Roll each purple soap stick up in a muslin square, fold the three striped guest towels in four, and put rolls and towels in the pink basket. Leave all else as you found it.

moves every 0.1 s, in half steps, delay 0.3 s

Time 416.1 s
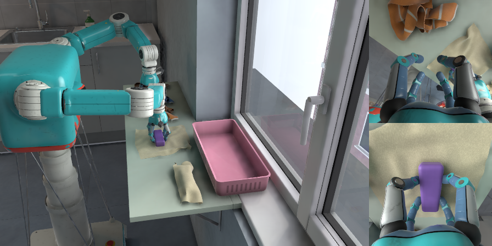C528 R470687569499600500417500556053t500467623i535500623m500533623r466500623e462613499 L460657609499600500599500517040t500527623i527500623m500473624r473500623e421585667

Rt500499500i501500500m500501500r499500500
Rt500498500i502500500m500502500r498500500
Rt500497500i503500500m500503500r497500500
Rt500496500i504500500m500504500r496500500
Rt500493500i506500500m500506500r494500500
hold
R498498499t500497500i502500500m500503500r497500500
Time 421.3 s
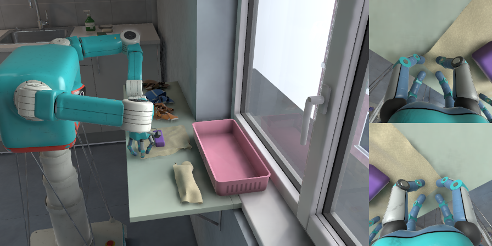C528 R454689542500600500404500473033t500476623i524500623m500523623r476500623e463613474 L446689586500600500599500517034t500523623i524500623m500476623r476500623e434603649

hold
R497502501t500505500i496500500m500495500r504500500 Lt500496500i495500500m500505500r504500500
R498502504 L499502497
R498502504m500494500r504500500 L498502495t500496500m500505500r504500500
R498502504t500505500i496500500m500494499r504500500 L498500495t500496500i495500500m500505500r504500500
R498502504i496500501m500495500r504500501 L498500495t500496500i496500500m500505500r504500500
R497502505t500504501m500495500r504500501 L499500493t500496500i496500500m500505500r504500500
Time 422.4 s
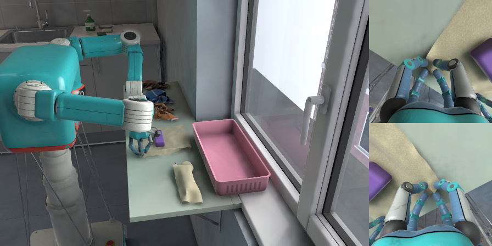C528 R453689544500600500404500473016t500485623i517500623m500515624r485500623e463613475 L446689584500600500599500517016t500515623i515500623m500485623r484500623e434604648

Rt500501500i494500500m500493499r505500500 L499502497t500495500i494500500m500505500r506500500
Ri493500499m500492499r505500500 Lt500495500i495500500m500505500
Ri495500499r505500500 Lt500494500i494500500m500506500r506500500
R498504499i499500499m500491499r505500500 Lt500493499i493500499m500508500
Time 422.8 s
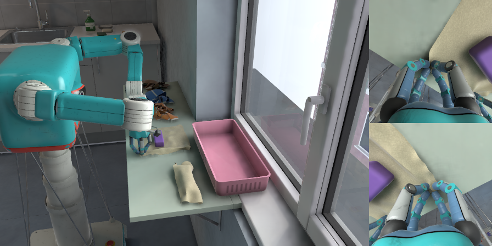C528 R454689545500600500404500473011t500488624i514500624m500512625r489500623e463613476 L446689583500600500599500517006t500510624i510500624m500491624r488500624e434604647

Rm500491501r506500500 Lt500498499i497500499m500509501r502500499
Rm500491500r507500501 Lt500494497i493500497m500510498r507500497
Rr508500500 Lt500486492i482500490m500517488r518500490
R498504499t500506497i493500497m500490494r513500495 L499506502t500477486i472500480m500527476r530500480
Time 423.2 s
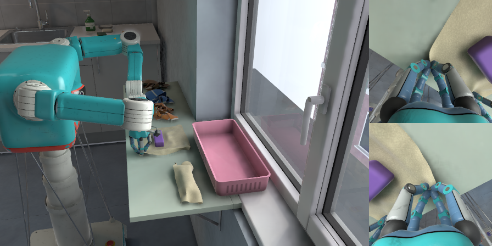C528 R453689545500600500404500473005t500487624i511500624m500506625r493500624e463613476 L446688583500600500599500517003t500509626i509500625m500493627r489500626e434603647

R495500497t500514492i481500489m500476484r522500483 L495500502t500472480i465500471m500534465r536500471
R489494495t500521486i472500480m500464472r532500471e501488498 L491492500m500534467r534500472
R483486494t500522485i471500477m500462469r534500468e501486498 L485484499t500473481i468500473m500534469r533500473
R478480496r534500470 L481480497m500534470
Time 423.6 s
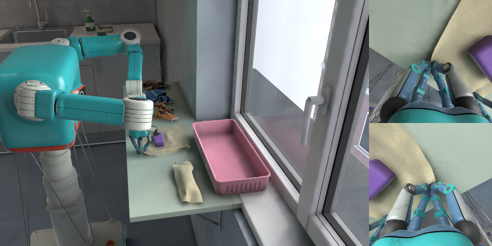C528 R453688545500600500404500473002t500490623i509500623m500505627r494500627e463613476 L446688583500600500599500517001t500509625i506500624m500494626r491500624e434603647

R478480496r533500470 L479484496
R476484495t500520487 L477484497
R473486496 L475484496
R477484497 L478484496
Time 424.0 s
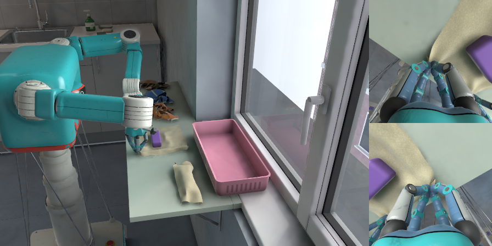C528 R449685544500600500404500473000t500491622i508500622m500504626r494500625e463610476 L442685583500600500599500517001t500509625i505500624m500494625r492500624e434601648

R482484496 L483484498
R490482497 L491482500
R500476500 L500478500
R506476501 L506478501
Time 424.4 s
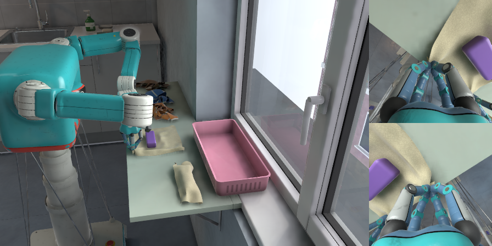C528 R444683543500600500404500473000t500491622i508500622m500504626r494500625e463609476 L438682582500600500599500517001t500509625i505500624m500494625r492500624e434599648

R506482501 L506482501
R504490500 L504488500
hold
hold
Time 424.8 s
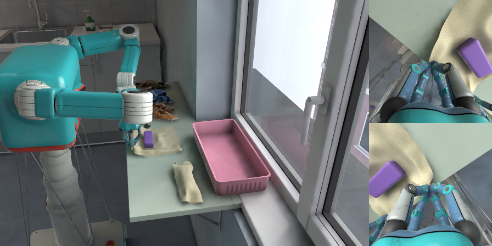C528 R445678543499600500404500473000t500491622i508500622m500504626r494500625e463606475 L439678582500600500599500517001t500509625i505500624m500494625r492500624e433597649

hold
R502494501499500502500 L504494502501500503500
R508490502500500504500 L510490503500500504500
R514488503499500506500 L517484502499500506500
R516486504498500508500 L521482502498500508500
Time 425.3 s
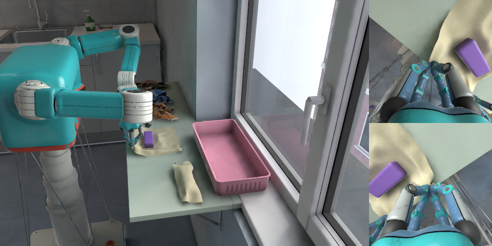C528 R445678543499600500404499473000t500491622i508500622m500504626r494500625e463606475 L439678582499600500599501517001t500509625i505500624m500494625r492500624e433597649

R516486504498500508500 L523482503498500508500
R519486503498500508500 L524482505498500508500
R521488504498500508500 L525484504498500508500
R522490504499500511500 L527488504497500510500
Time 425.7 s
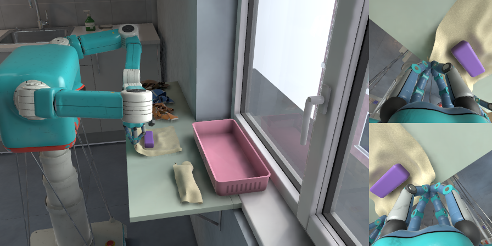C528 R449676544494600499404494473000t500492622i508500622m500504626r494500625e463605475 L443675583494600499598506517001t500509625i505500624m500494625r492500624e433596650

R522492504499500511500 L527492504499500511500
R522494504497500510500 L529494505499500511500
R522496504496500512500 L528496503496500512500
R524500505497500514500 L527500504497500514500
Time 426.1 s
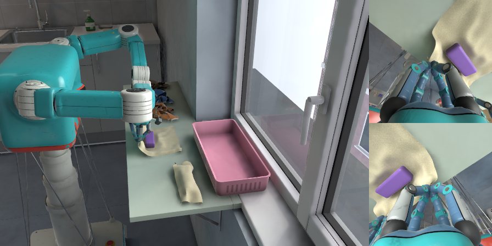C528 R454674545486599498405486473000t500492622i508500622m500504626r494500625e463605475 L449672584486599498598514517001t500508625i505500624m500494625r492500624e433597650

R525502504497500514500 L529504505497500514500
R525506504496500516500t500519487i473500479 L528506503497500514500
R525508504496500516500 L525510504499500515500
R522510504499500515500e500512518 L525512504499500515500
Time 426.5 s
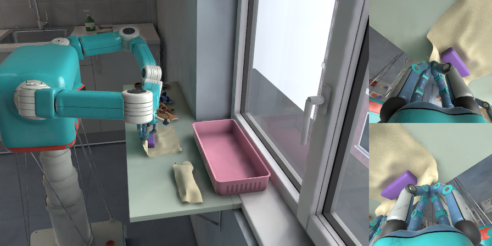C528 R458674545478597496406478473000t500492622i508500622m500504626r494500625e463607477 L454672585478597496596523516001t500508625i505500624m500494625r492500624e434600648

R521514504499500515500 L521516502496500516500
R518516504497500514500 L519518503497500514500
R514520503497500514500 L516520504498500513500
R511520501498500513500 L513522502498500513500
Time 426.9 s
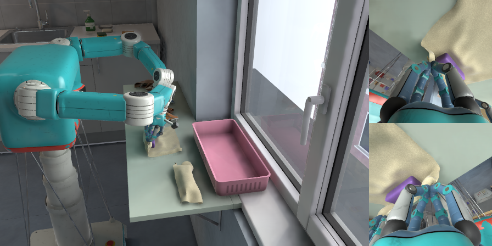C528 R464676546465593494410464474000t500492622i507500622m500504626r494500625e463611482 L461675586465593494592536516001t500508625i505500624m500494625r492500624e436607642

R506516501498500508500 L506520501498500508500
R504510502498500504500 L504512500500500504500
R502504501499500502500 L502504501
hold
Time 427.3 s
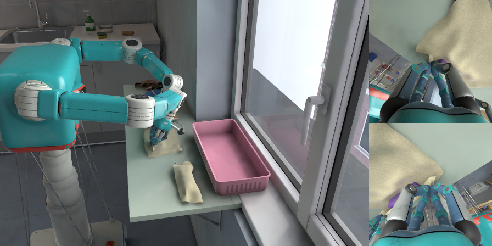C528 R467681547455589493415454475000t500492622i507500622m500504626r494500625e463616487 L464680586455589493588546515001t500508625i505500624m500494625r492500624e437612637

L498498499500500500500
hold
hold
R500500500 L500500500
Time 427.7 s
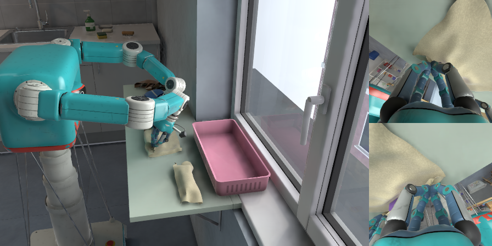C528 R468682547453588492415453475000t500492622i507500622m500504626r494500625e463617487 L465681587453588493587547515001t500508625i505500624m500494625r492500624e437613636

R502506501 L502506501
R502510501 L502510501
R502512501 L504512502
R503512499 L504510502
R503508499 L502508501500500500500
L499508502
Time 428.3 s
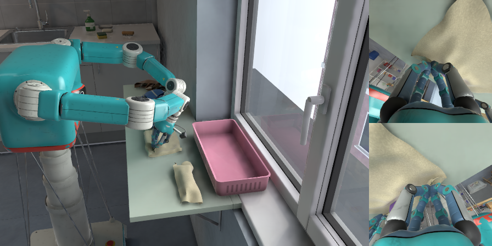C528 R468684547453588492415453475000t500492622i507500622m500504626r494500625e462618488 L465683587453588492587547515001t500508625i505500624m500494625r492500624e437615635

hold
hold
hold
R502498496t500517489i476500482m500467474r530500475 L500504504t500476484i472500477m500530474r530500477
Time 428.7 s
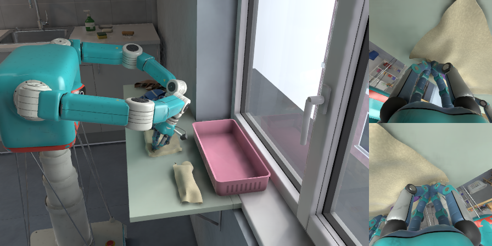C528 R469686547453588492415453475000t500492622i507500622m500504626r494500625e462619489 L466684587453588492587547515001t500508625i505500624m500494625r492500624e437615635

R504498496t500506495i489500492m500484487r515500487 L502504505t500489492i487500489m500515487r515500489
R507496495t500494500i505500499m500509497r495500496 L504502506t500505497i506500497m500495496r497500497
R507496495t500490502i511500502m500515498r488500499 L503500508t500510499i513500500m500487499r490500500
R504494496t500489502i513500502m500516497r487500499 L501498507t500512499i514500500m500486499r489500500
R504494497t500492502i509500503m500511500r489500501 L502496505t500508501i510500502m500488500r490500501
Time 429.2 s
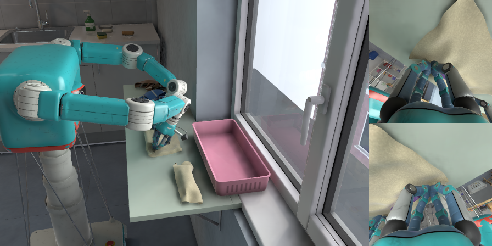C528 R470686547453588492415453475001t500491621i508500621m500505625r492500623e462619489 L467684587453588492587547515002t500509623i507500622m500493623r491500622e437615634

R503494499t500497501i504500501r495500501 L503494504m500495501r496500501
R503494499r497500501 L503494504m500499501
Rt500501500 Lt500499500
Lr501500500
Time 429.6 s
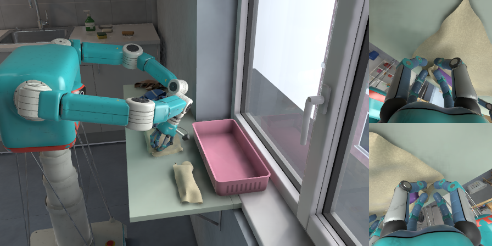C528 R471685546454588492415453475025t500480623i519500623m500519623r481500623e462619489 L467684589453588492587547515026t500519623i519500623m500480622r480500623e437615635

Rr501500500
hold
R498496499t500496500i504500500m500504500r497500500 L498496499t500504500i504500500m500496500r496500500
R503490499500502496500t500494500i506500500m500506500r494500500 L502488501500500496500t500506500i506500500m500494500r494500500
R506480496500506491500t500495500 L504480504501500489500
R509470496498508486500 L508472506503500486500
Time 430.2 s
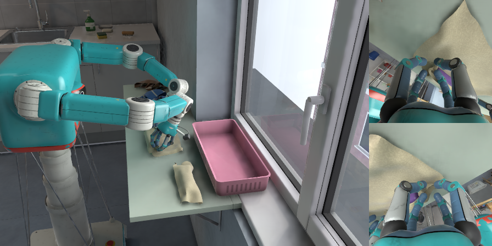C528 R471685546454588492415453475026t500480623i519500623m500520623r481500623e462618489 L468684589453588492587547515025t500519623i519500623m500481623r481500623e437615634

R513466497498510481500e504464482 L512466508504500484500
R518468500499510479500e502462483 L513466509503500481500
R521470502502508479500 L515470510504500479500
R523476507502504479500 L517478511504500479500
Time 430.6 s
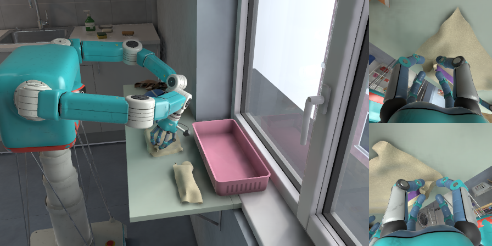C528 R474680545462592494410462480036t500476623i524500623m500525623r475500623e463613485 L470679590462592494591538516036t500524623i524500623m500475623r475500623e437610638

R527480509504502479500 L520484510504500479500
R529484510504500478500 L522486513504500478500
R530486511504500478500 L522486513504500478500
R532486512504500478500 L521486511503500477500
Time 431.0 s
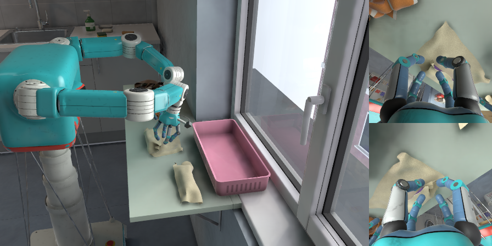C528 R480675547478597496404477484036t500475623i525500623m500525623r475500623e464607483 L475674593477597496596523516036t500525623i525500623m500475623r475500623e436604643

R530486512504500479500 L521488511502500479500
R522488509502500483500 L517490511504500484500
R515492505502500487500 L510492507504500488500
L504494502501500494500
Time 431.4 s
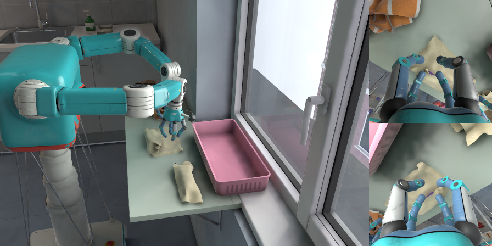C528 R488672549494600499402494483036t500475623i525500623m500525623r475500623e464604484 L481672595494600499598506517036t500525623i525500623m500475623r475500623e435600646

R500496500
hold
hold
R499506502m500499500r501500500 L502506501i499500500m500501500r501500500
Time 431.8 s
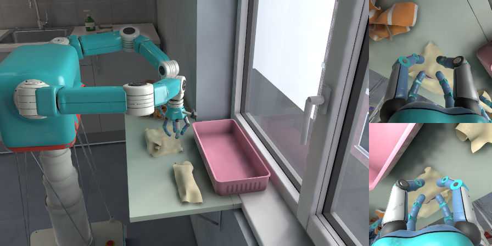C528 R490672550499600500401499483036t500475623i525500623m500525623r475500623e464604484 L482671596500600500599500517036t500525623i525500623m500475623r475500623e434598647

R503514504 L504516500
R504524506 L508524497
R504530509 L511528496
R505532507e500516518 L511530496
R505530507 L512530499
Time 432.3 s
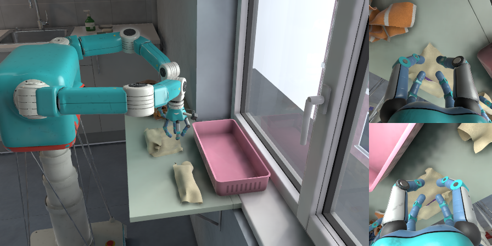C528 R491674551499600500401499483035t500475623i525500623m500524623r476500623e464605485 L483674596499600500599501517036t500525623i524500623m500476623r476500623e435600646

R504528506 L507528499
R503528504 L503526499
R499526502 L501524498
R497524501 L498522499
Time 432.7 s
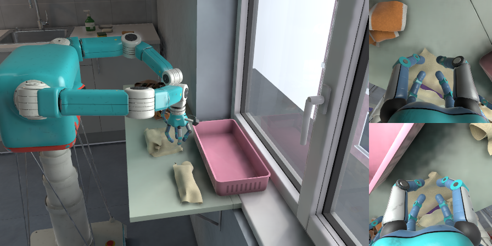C528 R492682553499600500401499483035t500475623i525500623m500524623r476500623e463610489 L486682596499600500599501517035t500525623i524500623m500476623r476500623e436606643

R498518499 L498520499
R498512499 L500514500
R498508499 L498508499
R498506499 L498504499
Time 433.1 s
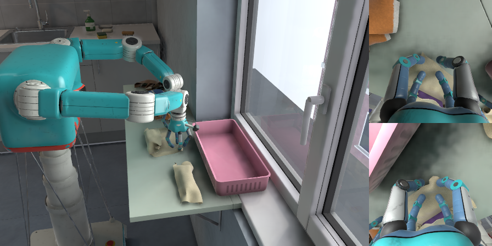C528 R492688553499600500401499483035t500475623i525500623m500524623r476500623e463613490 L486688596499600500599501517035t500525623i524500623m500476623r476500623e436609641

L497504501
Li501500500r499500500
hold
hold
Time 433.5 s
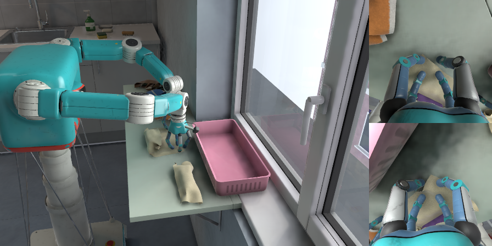C528 R492689553499600500401499483035t500475623i524500623m500524623r476500623e463614490 L486689596500600500599500517035t500525623i524500623m500476623r476500623e436610641

R499502502t500505500i495500500m500495500r504500500 L498502499t500495500i496500500m500505500r504500500
R498502504 L497502496
R496502504t500505500m500495500r504500500 L498502495m500505500
R496502504t500505500i496500500m500495500r504500500 L498502495t500495500i496500500m500505500r504500500
R496502504t500505500i496500500m500495500r504500500 L498502495t500496500m500505500r504500500
R496502504t500505500i496500500m500495500 L498502495t500496500i496500500
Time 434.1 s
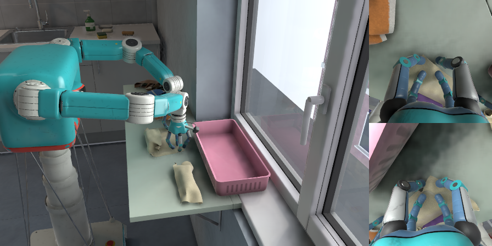C528 R492689553499600500401499483027t500479623i521500623m500520623r479500623e463614491 L486689595500600500599500517028t500521623i521500623m500480623r479500623e436610641

R497502505t500505500i496500500m500495500r504500500 L498502495t500496500m500504500r504500500
R497502505t500505500i496500500m500495500 L498502495t500496500i497500500m500504500
R496502504t500505500i496500500m500495500r504500500 L498502495t500496501i497500501m500504501r503500501
R496502504t500505500i496500501m500495500r504500501 L498502495t500496501i497500501m500504501r503500501
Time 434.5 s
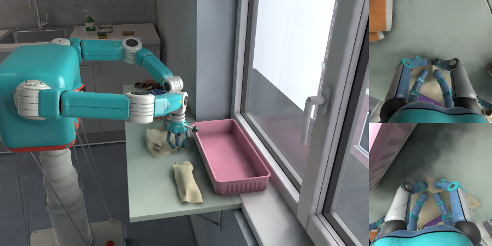C528 R492689554500600500401500483016t500485623i517500623m500515623r483500623e463614492 L486689594500600500599500517018t500516623i517500622m500485623r483500622e437610640

R496502503t500506500i496500501m500495500 Lt500496500i496500500m500504500r504500500
Ri495500500m500496500r505500500 Lt500494500i495500500m500505500r505500500
Rt500501498i494500499m500499499r506500499 Lt500494500i495500500m500506500r505500500
Rt500501498i493500499r506500499 Lt500494500i495500500r505500500
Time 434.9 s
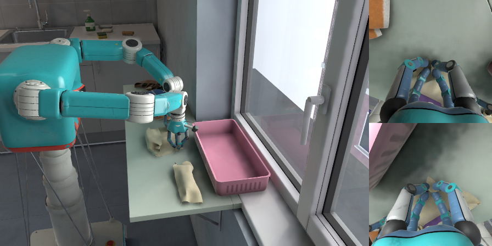C528 R491689555500600500401500483010t500489624i513500623m500512624r487500623e463614492 L486689593500600500599500517009t500511624i514500623m500489623r487500623e437610639

Rr506500500 Lt500493499i494500499m500501499r506500499
Ri494500500r505500500 Lt500497498i493500499r507500499
Ri500500499r507500501 Lt500498498i492500499r508500499
R496500498t500506497i491500495m500491496r508500495 L496502500i492500499r508500501
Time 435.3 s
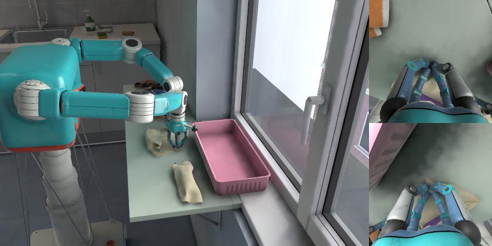C528 R491689555500600500401500483010t500489624i508500624m500512624r492500623e463614492 L486688593500600500599500517004t500508625i512500624m500491625r490500624e437610639

R496494498t500515492i479500486m500479488r520500486 L496496500t500492496i492500495m500510495r511500496
R495484497t500523485i469500476m500470478r529500474 L493486501t500483490i481500486m500522487r520500485
R494472499t500523484i468500474m500468476r531500473 L491476500t500475483i472500475m500531477r530500472
R490466497501500498500 L489468499501500498500t500476483i470500475m500530476r531500471
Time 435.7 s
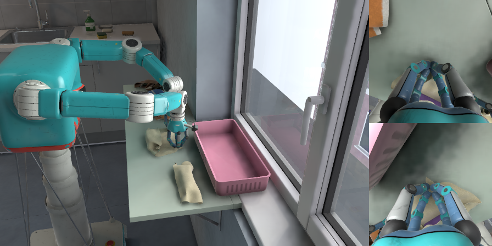C528 R491689555499600500401499483010t500489624i508500624m500512624r494500625e463614492 L486688593500600500599500517006t500508625i507500625m500489624r494500626e437610639

R488468496500500496500 L487470498500500496500i472500476m500526478r530500473e500472509
R487472496501500494500e503472486 L486472497501500494500
R483472494502500492500t500522485 L481472497501500494500
R480470495502500492500 L479472496502500492500
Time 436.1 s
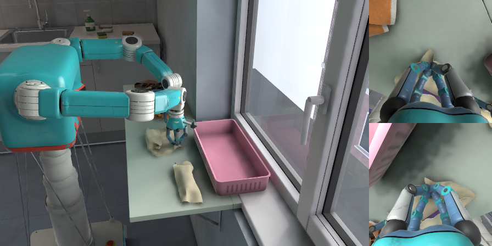C528 R490684555500600501401500483007t500490623i507500623m500511623r494500624e463610490 L485683593501600500599499517000t500505624i505500622m500496621r495500624e436605642

R479474494502500492500 L479474496502500492500
R484478496501500494500 L483476498501500494500
R488482496500500496500 L487482498501500494500
R492490498 L492490498t500483489i480500485m500518487r522500483
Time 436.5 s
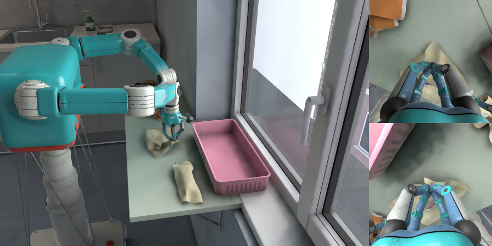C528 R486678554506600502402506483007t500491623i507500623m500511623r494500624e464605485 L481678592506600501598493517000t500505623i506500623m500496621r494500624e435599645

R496494498501500498500 Lt500490494i489500493m500509494r513500491
Lt500496497i497500498m500500499r504500497
Li497500498
Lt500496497
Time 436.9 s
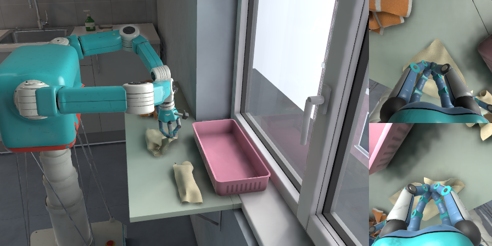C528 R484675554509600502402509483007t500491623i507500623m500511623r494500624e464603484 L479675592510599502598490517000t500505623i507500623m500496621r494500624e434597646

R501500498 L500498500t500499498i499500498m500499500r502500497
R502504496499500502500 L504500500499502502500t500510500i509500500m500489501r491500499
R504506496 L508504497t500519500i519500501m500479502r481500500
R509510496498500504500 L513506497500504504500t500522500i521500501m500479502r479500501
R509512496500500504500 L513506497500506504500i516500501r484500501
